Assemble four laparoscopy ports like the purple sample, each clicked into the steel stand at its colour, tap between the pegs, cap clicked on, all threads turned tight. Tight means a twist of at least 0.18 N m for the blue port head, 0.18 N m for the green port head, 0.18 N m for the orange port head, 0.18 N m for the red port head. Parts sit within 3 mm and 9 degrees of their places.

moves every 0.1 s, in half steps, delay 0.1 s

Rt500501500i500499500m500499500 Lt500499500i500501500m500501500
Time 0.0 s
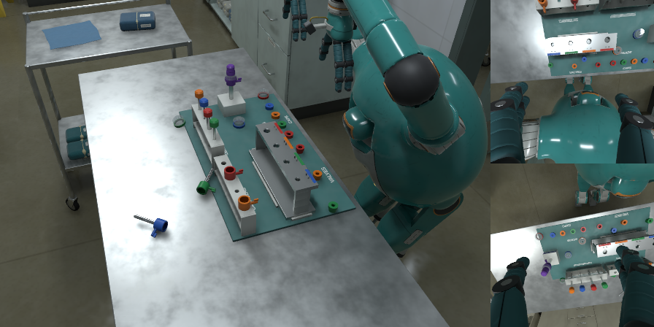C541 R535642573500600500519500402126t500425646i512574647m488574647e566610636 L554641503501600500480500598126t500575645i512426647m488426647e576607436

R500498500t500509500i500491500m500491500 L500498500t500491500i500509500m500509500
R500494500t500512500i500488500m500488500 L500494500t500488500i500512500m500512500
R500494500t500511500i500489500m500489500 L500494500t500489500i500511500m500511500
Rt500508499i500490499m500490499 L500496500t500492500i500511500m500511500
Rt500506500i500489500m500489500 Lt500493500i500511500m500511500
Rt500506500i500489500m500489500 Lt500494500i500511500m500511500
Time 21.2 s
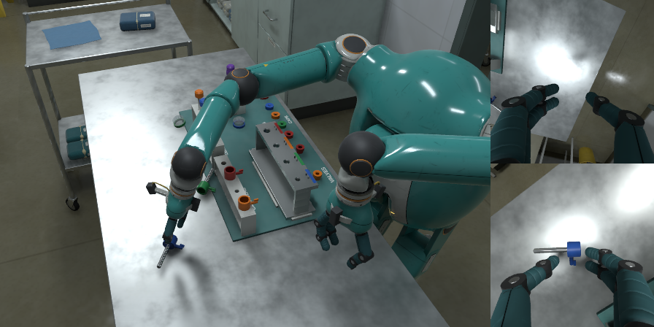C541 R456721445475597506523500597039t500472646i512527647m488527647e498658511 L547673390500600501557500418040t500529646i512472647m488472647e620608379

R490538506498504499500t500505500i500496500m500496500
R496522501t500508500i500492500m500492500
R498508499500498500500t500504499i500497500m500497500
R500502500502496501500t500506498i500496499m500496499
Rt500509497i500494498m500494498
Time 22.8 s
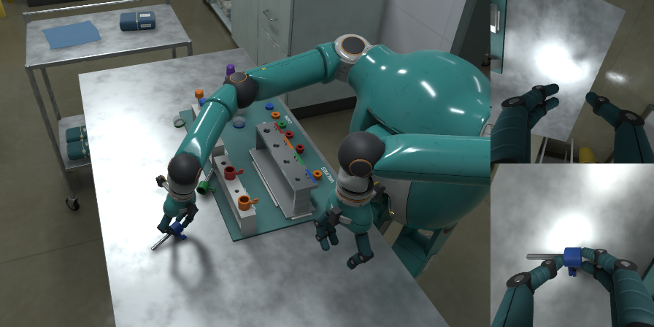C541 R457726457482597519573500569023t500480645i512520646m488520646e497661514 L547673390500600501557500418040t500529646i512472647m488472647e620608379

R506500531500548500500
R505500528500542500500t500504499i500496499m500496499
R504500518501524498500t500501500i500499500m500499500
R501500504501508498500t500499500i500501500m500501500
Rt500498500i500502500m500502500
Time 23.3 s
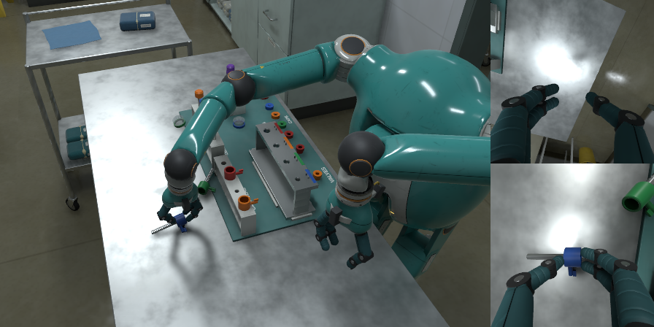C541 R458726462489597523589500545025t500479645i512521646m488521646e496661516 L547673390500600501557500418040t500529646i512472647m488472647e620608379

Rt500497500i500504500m500504500
R500500500t500496500i500505500m500505500
Rt500493500i500506500m500506500
Rt500493500i500505500m500505500
hold
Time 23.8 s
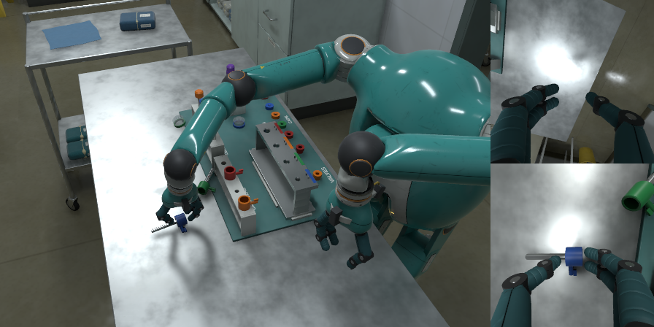C541 R458726462489597523589500545039t500472645i512527646m488528646e497661516 L547673390500600501557500418040t500529646i512472647m488472647e620608379

hold
hold
hold
R500496500
R501480498500496500500
R503464497498488499500
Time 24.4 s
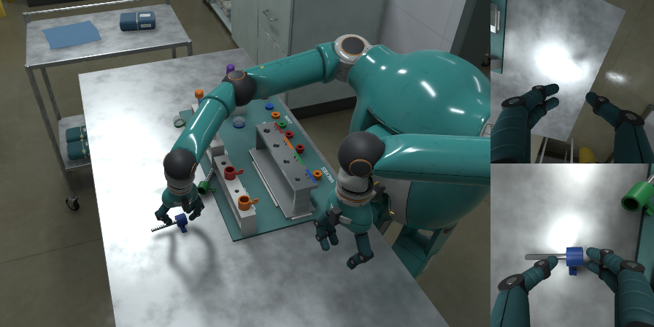C541 R458724462488597523589500546042t500470645i512529646m488529646e496661516 L547673390500600501557500418040t500529646i512472647m488472647e620608379

R502470501491462496500
R498486508484432492500
R495494511480414491500
R494494513478406490500
R494496513478404490500
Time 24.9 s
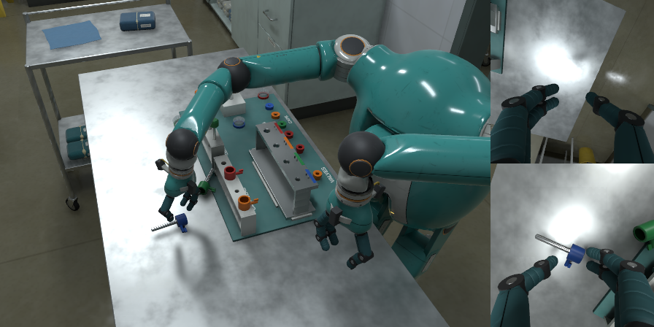C541 R458720463488599501546505588042t500470645i512529646m488529646e493658532 L547673390500600501557500418040t500529646i512472647m488472647e620608379

R494498513478404490500
R493498513478404488500
R491496512478408488500
R491498510482424491500
R494500507487446494500
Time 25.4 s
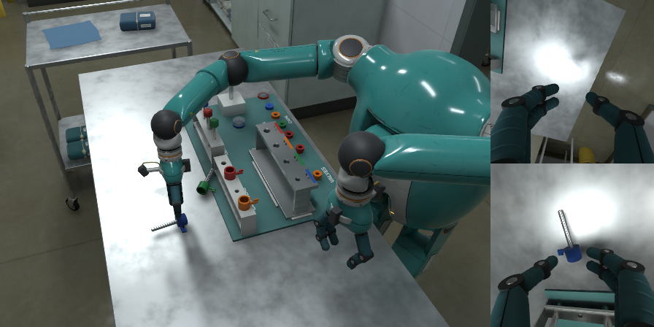C541 R456719466508597478468523592042t500470645i512529646m488529646e492661541 L547673390500600501557500418040t500529646i512472647m488472647e620608379

R499500502492470498500
hold
hold
hold
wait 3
R504514499506502502500
